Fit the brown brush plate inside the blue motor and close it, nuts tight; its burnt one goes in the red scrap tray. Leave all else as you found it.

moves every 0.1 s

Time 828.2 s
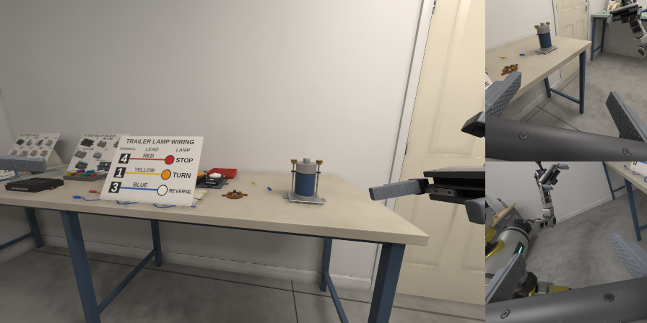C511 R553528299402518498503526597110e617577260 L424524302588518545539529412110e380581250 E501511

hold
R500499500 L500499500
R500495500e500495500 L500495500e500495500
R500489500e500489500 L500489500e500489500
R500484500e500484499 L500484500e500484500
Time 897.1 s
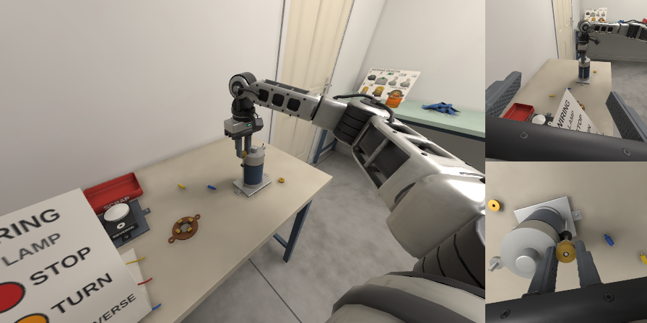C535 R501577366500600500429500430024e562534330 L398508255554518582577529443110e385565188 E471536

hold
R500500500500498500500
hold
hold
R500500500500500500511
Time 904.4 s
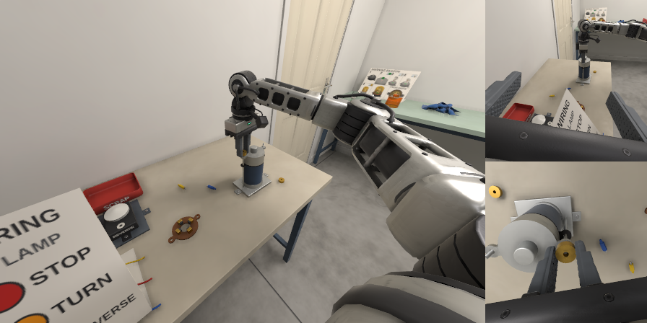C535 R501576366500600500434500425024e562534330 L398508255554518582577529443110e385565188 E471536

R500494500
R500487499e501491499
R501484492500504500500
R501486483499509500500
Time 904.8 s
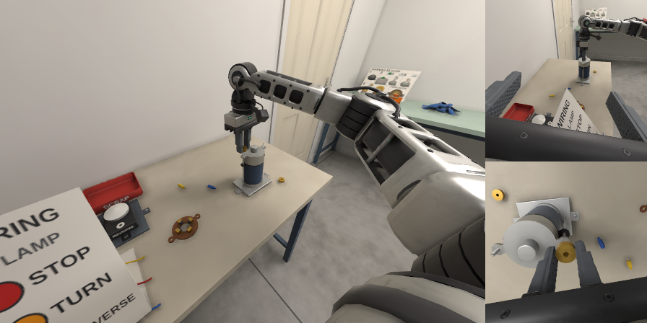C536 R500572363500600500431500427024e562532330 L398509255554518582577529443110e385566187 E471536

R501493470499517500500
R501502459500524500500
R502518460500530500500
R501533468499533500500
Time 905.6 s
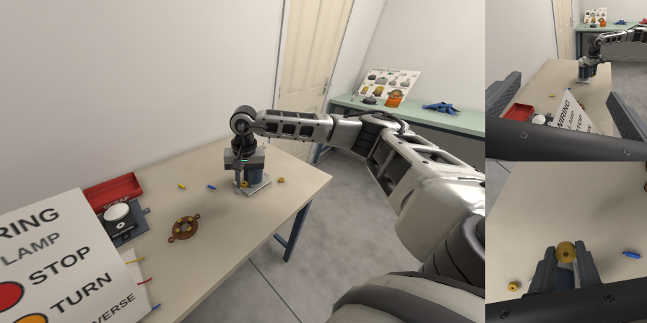C536 R501597343500600500400500500024e571541327 L398509255554518582577529443110e385566187 E471536

R500549497500526501500
R500546498500524501500
R500537498500517500500
R500527499500510500500
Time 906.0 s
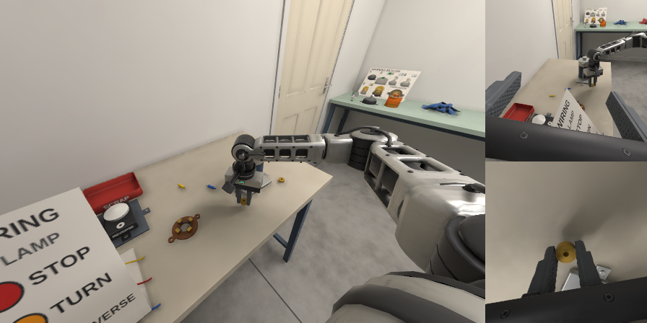C536 R501615342500600499404500530024e571549326 L398509255554518582577529443110e385566187 E471536

R500518500
R500512500
R500507500
hold
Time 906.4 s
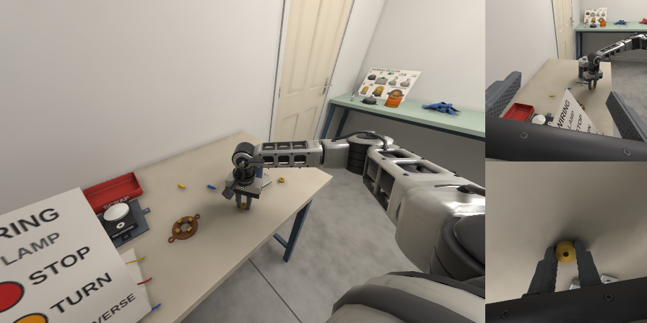C536 R501619342500600500405500531024e570552326 L398509255554518582577529443110e385566187 E471536

hold
R500500500500501500513
hold
hold
hold
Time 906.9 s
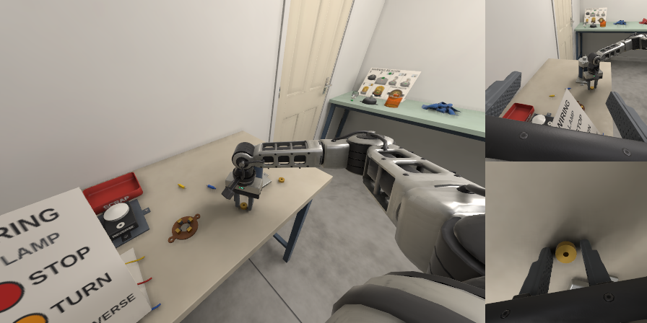C536 R501619342500600500405500532037e570552326 L398509255554518582577529443110e385566187 E471536

R501494500
R501483500
R500470500e502485502
R499458500
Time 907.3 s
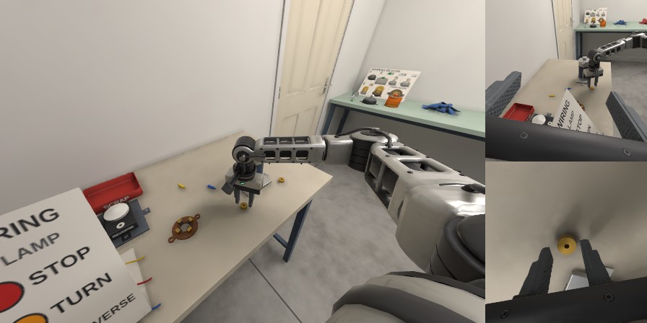C536 R501612342500600500405500532037e571549326 L398509255554518582577529443110e385566187 E471536

R499451501500503500503
R500449501499508501500
R500452501497519503500
R499457501495532506500
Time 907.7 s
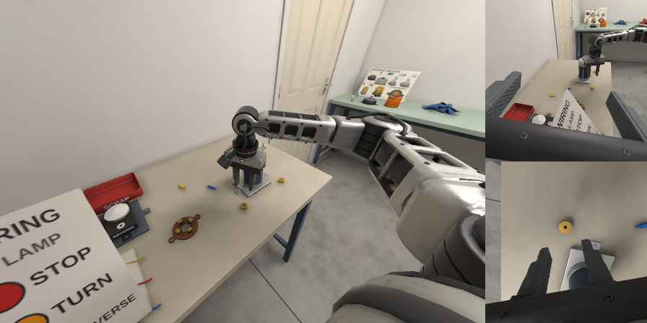C535 R502590343497600498411498545040e573540327 L398509255554518582577529443110e385565188 E471536

R499463503494541507500
R500468505494544508500
R500473507495544508500
R500477510496543509500e515492494
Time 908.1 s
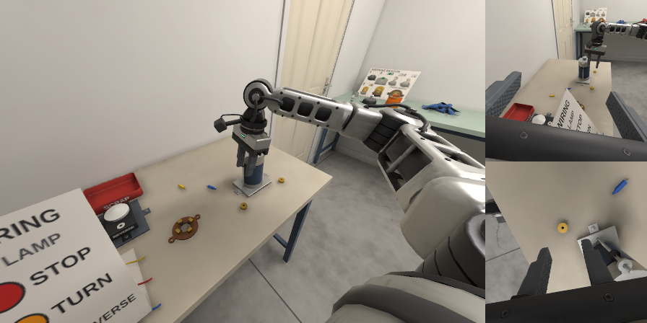C535 R501576345483599496455496589040e578537325 L398508255554518582577529443110e385565188 E471536

R501482514498542509500e515493493
R503487517500542509500e514496493
R505490520501540508500e513498493
R506493523502539508500
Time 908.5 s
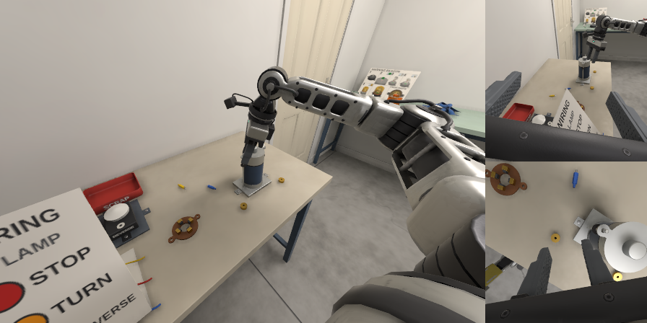C535 R503569352472596509515495599040e584534322 L398508255554518582577529443110e385565188 E471536

R506496525503538508500
R508499526504537508500
R509500527504536507500
R509500527504536507500
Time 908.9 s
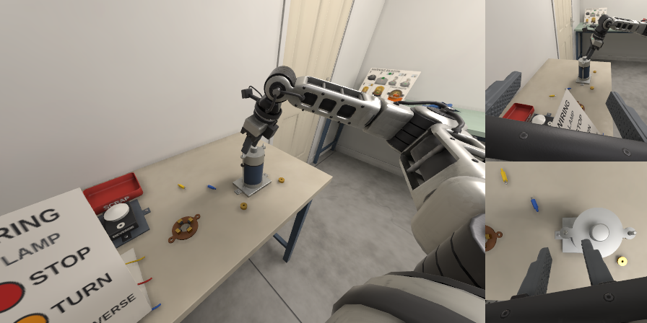C535 R506568363472591530565495576040e587535321 L398508255554518582577529443110e385565188 E471536

R509501526505536507500
R510502525505535507500
R508507520504528506500
R505515511502516503500
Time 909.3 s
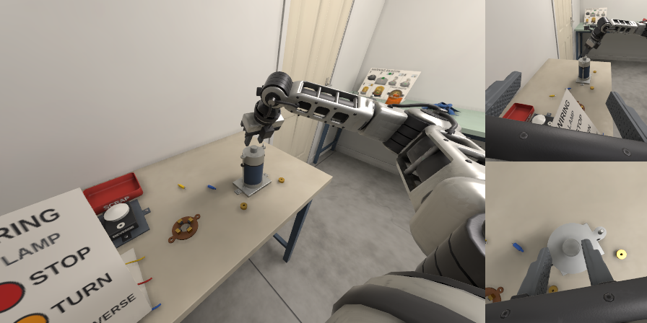C535 R510570374482586547593499536040e585536322 L398508255554518582577529443110e385565188 E471536

R502519504500506501500
R500518501
R500513500e502499499
Re500497500
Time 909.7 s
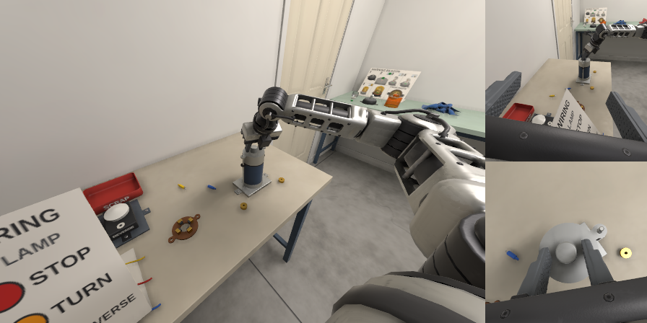C535 R510577375484586548595500531040e585538321 L398508255554518582577529443110e385565188 E471536

R500500500
hold
hold
R500500500500500500460
hold
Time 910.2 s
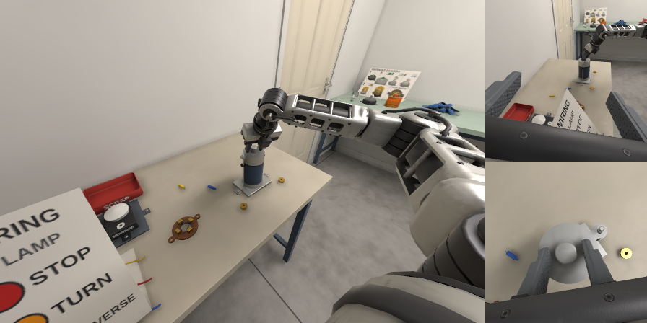C535 R510577375484586548595500531032e585537321 L398508255554518582577529443110e385565188 E471536

hold
hold
R500495500
R500486500
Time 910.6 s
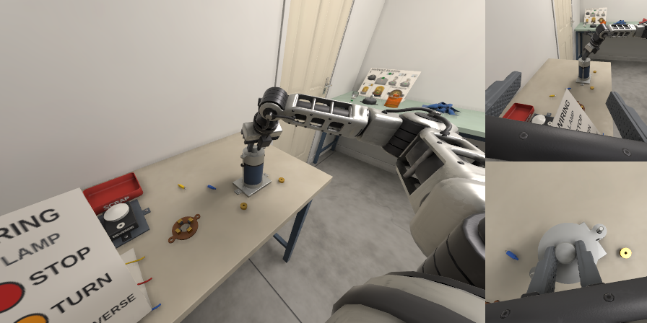C535 R510576375484586548595500531025e585537321 L398508255554518582577529443110e385565188 E471536

R500478500
R500474499
R500474500
R500474500
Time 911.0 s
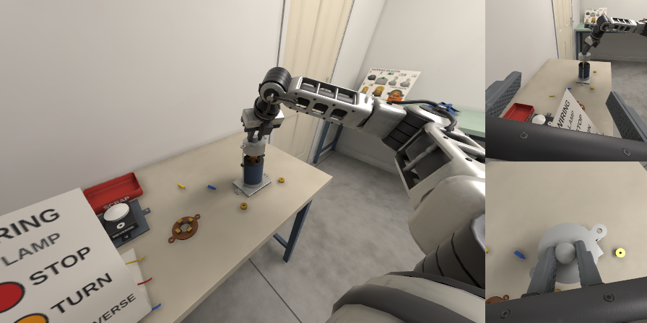C535 R510565375484586548595500531025e584534322 L398508255554518582577529443110e385565188 E471536

R502475502
R505475504501501500500
R515481512501502500500
R529491522500504500500
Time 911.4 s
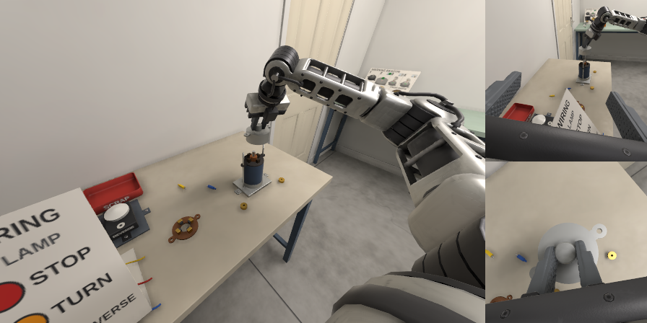C535 R515556378485586549596500529025e584532322 L398508255554518582577529443110e385565188 E471536

R541498530500505500500
R544500533500506500500
R544500534500506500500
R543502533500506500500
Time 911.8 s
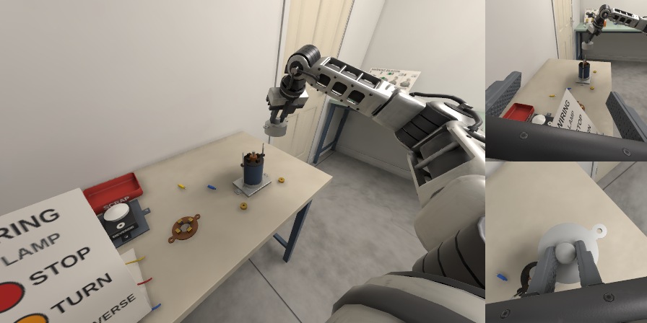C535 R533557392489586549598500521025e589532319 L398508255554518582577529443110e385565188 E471536

R539513529501506500500
R531529523501506500500
R521543516500506500500
R511550508500506500500e504510497
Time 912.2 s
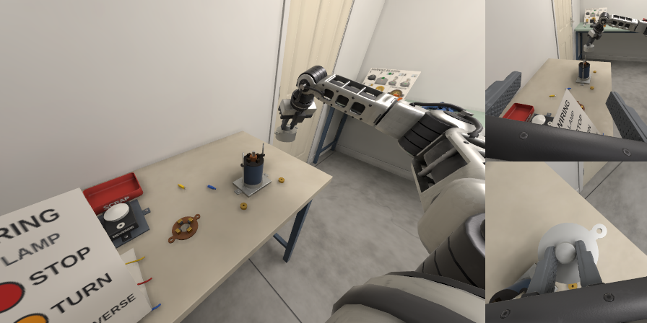C535 R545571402493586550599501512025e591535317 L398508255554518582577529443110e385565188 E471536

R505553503500506499500e503509497
R503554501500506500500
R503553501500505500500
R502551501500505500500
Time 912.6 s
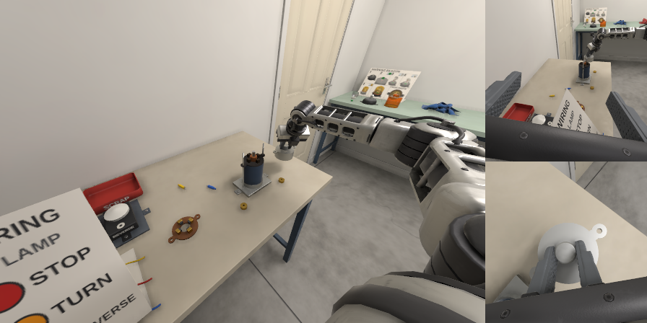C535 R547594402498586550600500504025e592540317 L398508255554518582577529443110e385565188 E471536

R502542501500504500500
R501531500
R500520500
R500515500
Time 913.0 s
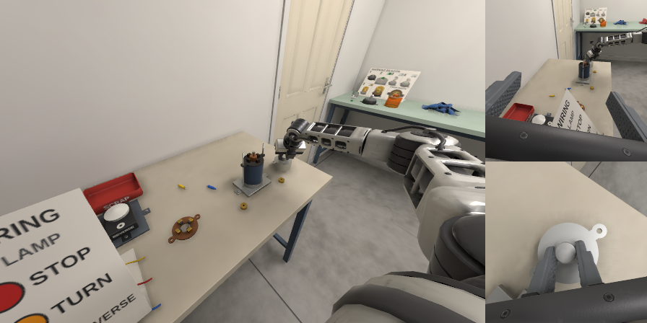C535 R547607403499586550600500501025e590545318 L398508255554518582577529443110e385565188 E471536

R500510499
hold
hold
R500501500500500500515
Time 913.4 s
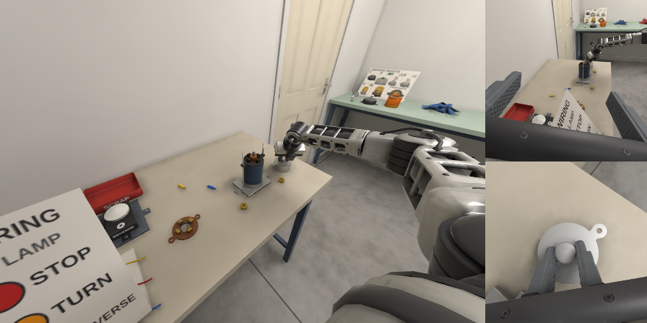C535 R547608403499586551600500501030e589546318 L398508255554518582577529443110e385565188 E471536

hold
hold
hold
R501494500
R500484500
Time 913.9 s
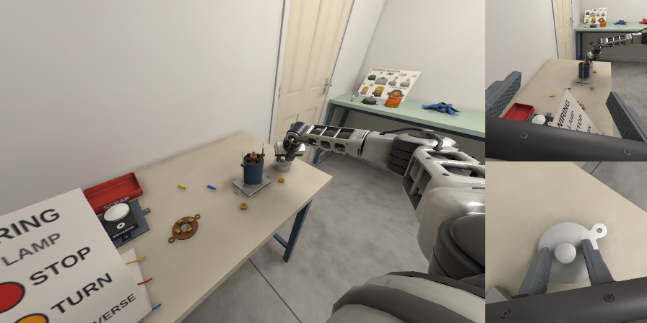C535 R547608402499586551600500501040e589545318 L398508255554518582577529443110e385565188 E471536

R499470500500498500488
R496459498500494500500
R495451496500489500500
R494447495500486500500
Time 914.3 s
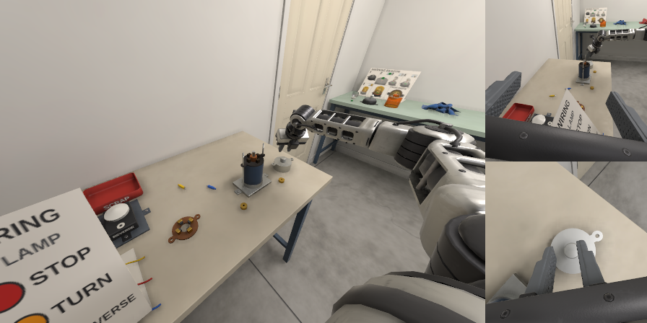C535 R546591402495586551600500510028e592541317 L398508255554518582577529443110e385565188 E471536

R490447491500484500500
R484451485500483500500
R475460476500482500500
R468474468500482500500e506490497
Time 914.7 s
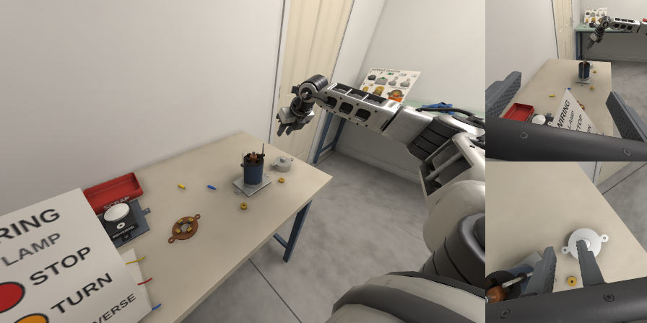C535 R539571395483586548594500534028e595536315 L398508255554518582577529443110e385565188 E471536

R463487462500482500500
R460497460500484500500
R460503460500485500500
R461506461499486500500
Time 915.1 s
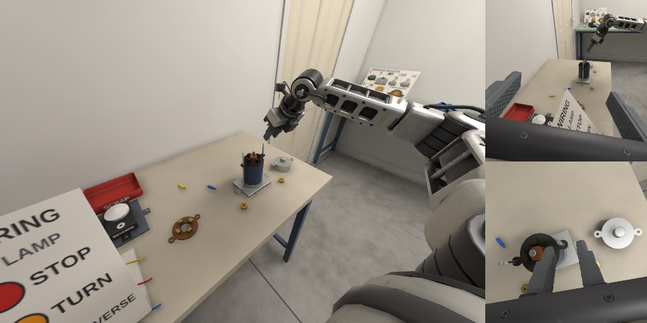C535 R522568378472586543583499556028e596535314 L398508255554518582577529443110e385565188 E471536

R470511469499489500500
R483520483500493501500
R494526494500497501500
R499525499
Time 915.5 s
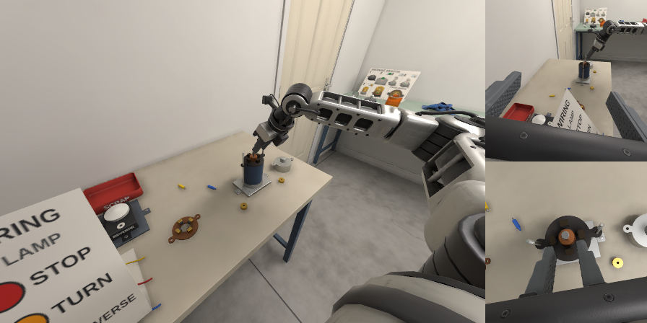C535 R514575370467586539576500565028e596537314 L398508255554518582577529443110e385565188 E471536

R500517500
R500508500
hold
R501500500
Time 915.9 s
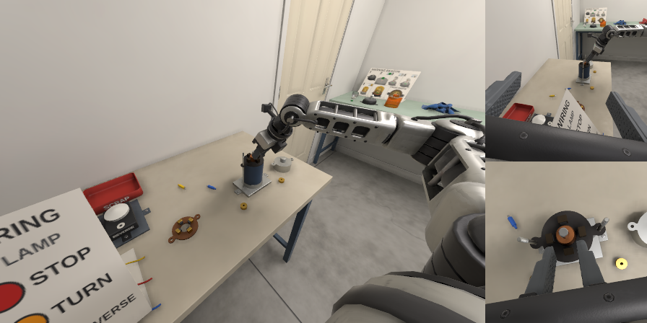C535 R514580369467586539576500565028e596538314 L398508255554518582577529443110e385565188 E471536

hold
R500503500
R500509500
R501514500
R501515501
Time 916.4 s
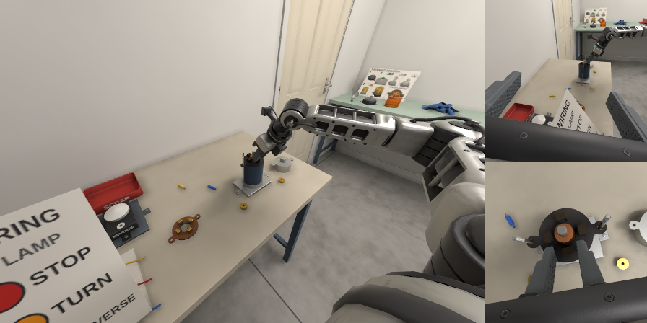C535 R514583369467586539576500565028e596539314 L398508255554518582577529443110e385565188 E471536

R501511501
hold
hold
hold
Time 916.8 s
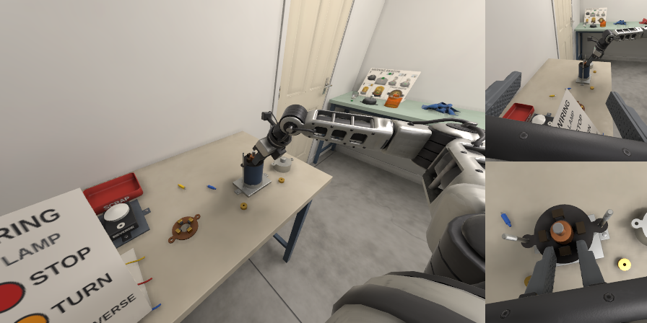C535 R514586370467586539576500565028e596539314 L398508255554518582577529443110e385565188 E471536

R500500500499500499472
hold
R500500500500500500500
hold
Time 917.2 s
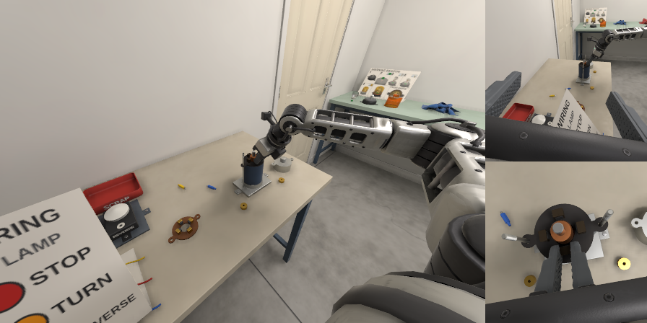C535 R514586370467586539576500565013e596539314 L398508255554518582577529443110e385565188 E471536

R500496500
R500488500
R500481500
R500478500
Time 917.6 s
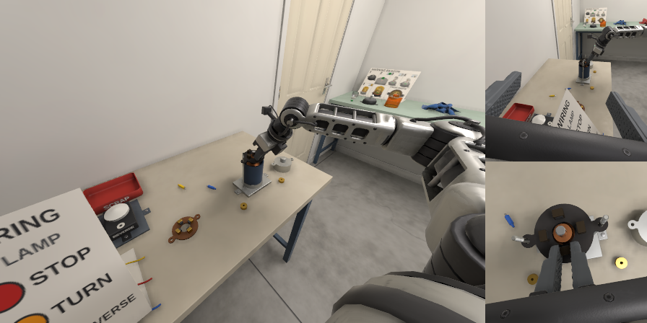C535 R514581370467586539576500565013e596539314 L398508255554518582577529443110e385565188 E471536

R500474500
R500468500
R500468500
R500472500
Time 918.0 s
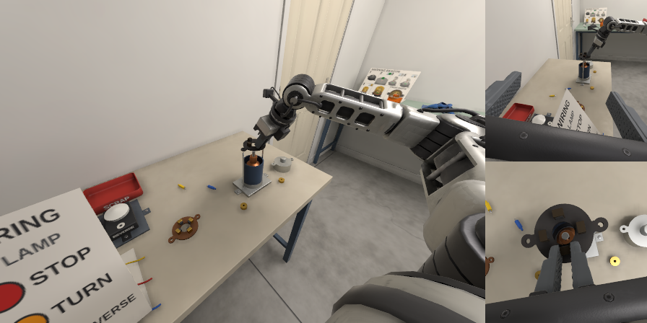C535 R515568370467586538576500565013e595536315 L398508255554518582577529443110e385565188 E471536

R500481500
R500491500
hold
hold
B500500501
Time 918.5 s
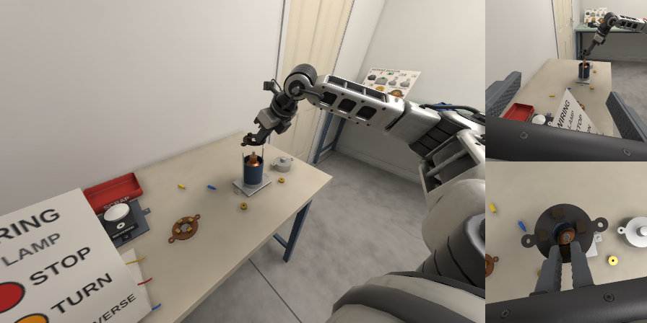C535 R514565370467586538576500565013e594535315 L398508255554518582577529443110e385565188 E471536

B500500508
B500500520
R499500500 B500500535
R498499500e500497501 L499500499 B500500548
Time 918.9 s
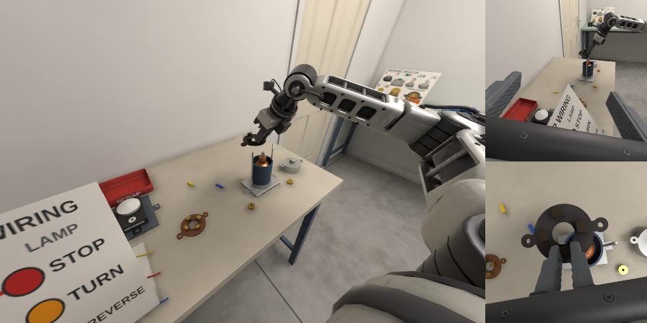C536 R508566373466586537574500567013e591536320 L395509256552518584579529445110e384566190 E471536

R498499500e500496501 B500500559
B500500566
L500500499 B500500571
R499500500 L500500499 B500500574
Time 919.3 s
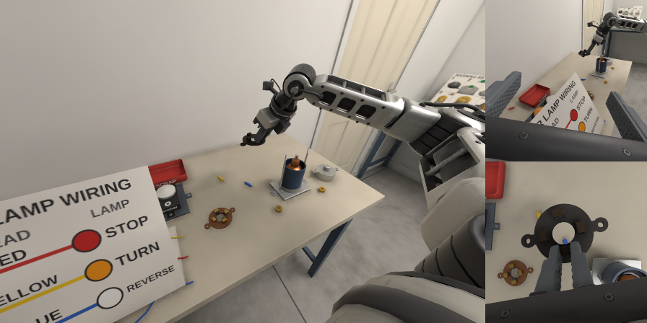C536 R511560367466586538575500567013e595530312 L398504250552518583578529445110e385561186 E471536

B500500573
B500500569
B500500561
B500500551
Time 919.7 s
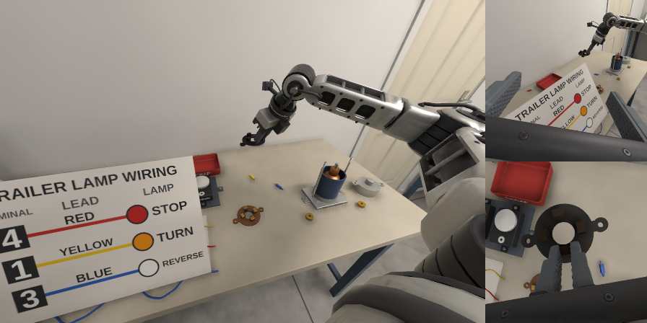C536 R511565371467586538575500566013e594535316 L397509254553518583578529444110e384566189 E471536

R501499500 B500500539
R502500500 B500500526
L501500501 B500500512
R502500500 L501500502
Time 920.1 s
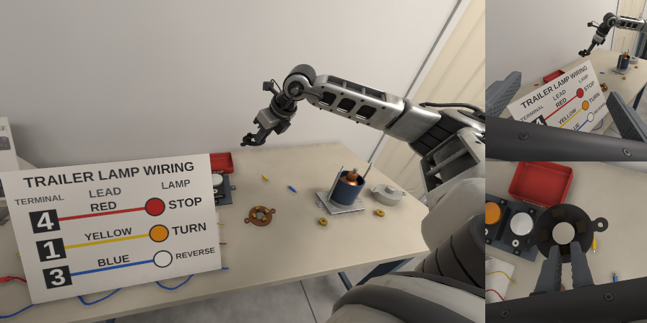C536 R513566370467586539576500565013e593535316 L397509256554518582577529443110e384566189 E471536

hold
hold
hold
R491503506500501500500
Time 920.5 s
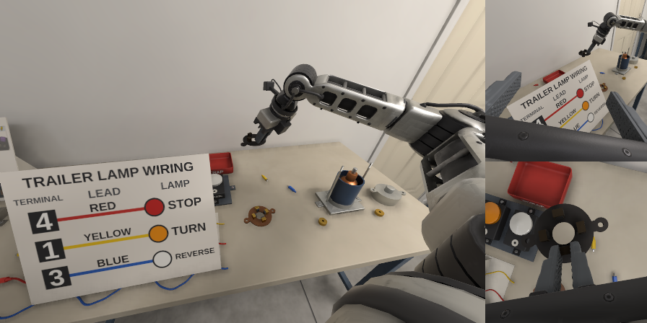C536 R513566371467586539576500565013e593535316 L397509256554518582577529443110e384566189 E471536

R480507512500502500500
R468511519500503500500
R461513524501504500500
R459518525501504500500
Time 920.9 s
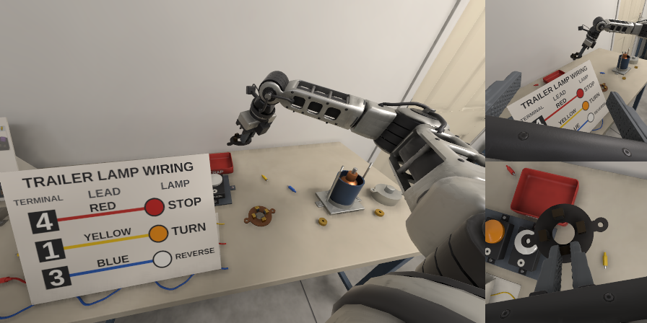C536 R499571379469586540579500561013e581537324 L397509256554518582577529443110e384566189 E471536

R460522525501504501500
R462526524501505501500
R463529523501505500500
R465533522500504500500
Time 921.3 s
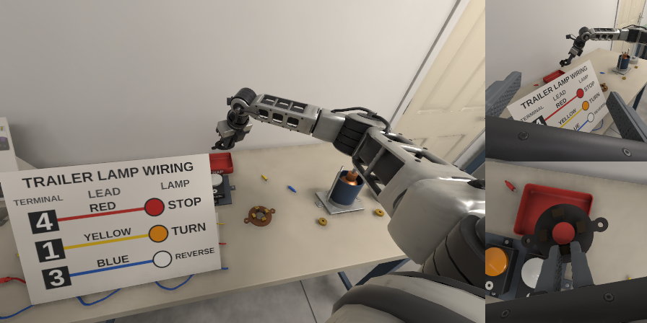C536 R483583389472586542583500556013e563541330 L397509256554518582577529443110e384566189 E471536

R466534521501504501500
R468535520501504501500
R471534518501504500500
R482530512
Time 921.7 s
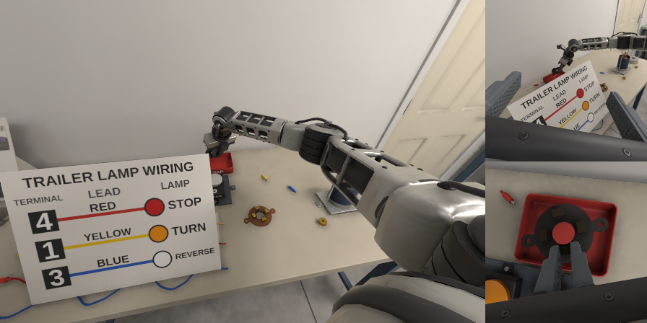C536 R470597397474586544586500551013e544547331 L397509256554518582577529443110e384566189 E471536

R493524505
R500513501
R500504500
hold
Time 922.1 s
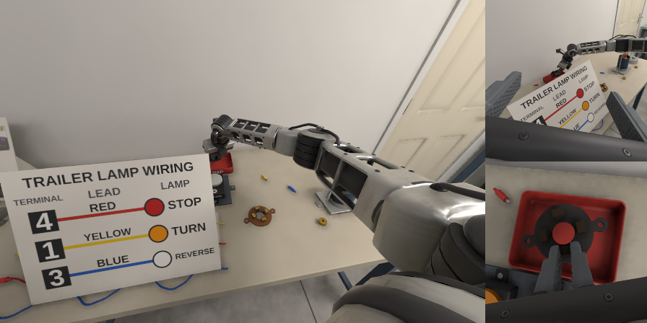C536 R469602398474586544586500551013e541550330 L397509256554518582577529443110e384566189 E471536

hold
R500510501
R499521501
R499528500
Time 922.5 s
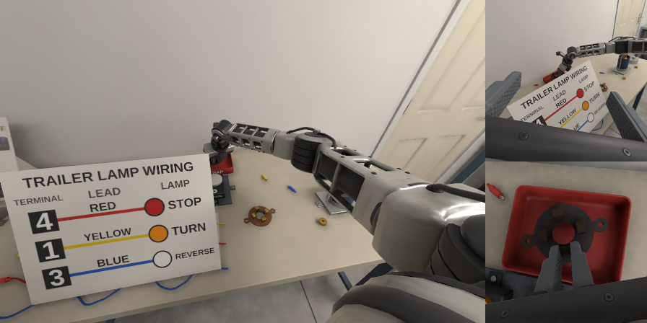C536 R469608398474586544586500551013e540552330 L397509256554518582577529443110e384566189 E471536

R499526500
R500520500
R500513500
hold
